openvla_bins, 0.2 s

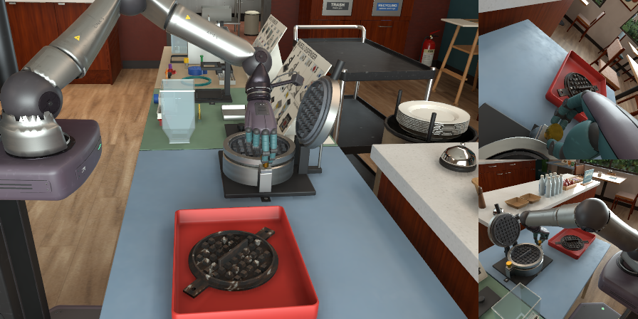R 67 -10 1100, -2 89 45, 10 45 -89, 20, tips 15 30 124, 23 65 124, 6 64 124, -10 43 56, -22 42 51. Base. Camera 581, 2 -90 -44

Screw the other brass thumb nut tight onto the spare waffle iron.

128 128 129 126 183 156 13 127 121 131 128 130 128 128 130 129 128 128 128 128 128 128 128 128 128
